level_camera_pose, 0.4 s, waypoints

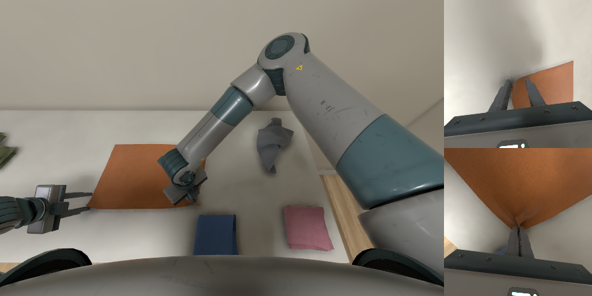R -108 643 214, 0 100 0, 72 0 70, 5. L -498 639 204, 1 91 42, 3 -42 91, 40. Base. Head 0 55. Camera 1489, 0 82 57, 100 0 0
R473661303500600500572500570005 L375660301501591542503458591040 B500500500 E500500

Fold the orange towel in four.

R473661303500600501572500569045 L375659300502591541503459591040
